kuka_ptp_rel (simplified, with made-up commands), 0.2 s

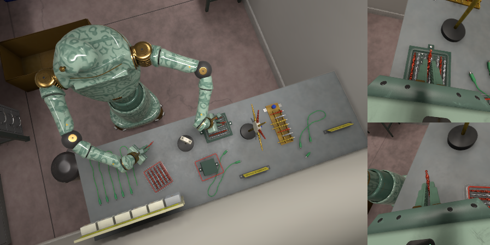R joints 93 0 -119 54 -47 66 -111, 497 89 77, -33 57 -75, 86 50 0, 7. L joints 97 63 -119 88 81 -95 -26, 486 564 80, 4 65 -76, 100 -6 1, 9. Torso joints 303. Base. Camera 670 262 1463, -18 6 -98, 30 95 1

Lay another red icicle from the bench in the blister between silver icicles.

R: PTP_REL {A1 0.02, A2 0.00, A3 0.00, A4 0.07, A5 0.00, A6 -0.06, A7 0.07}
R: GRIP(5.2)
L: PTP_REL {A1 -1.22, A2 -4.31, A3 0.74, A4 -6.42, A5 2.14, A6 -0.27, A7 -0.15}
L: GRIP(6.6)
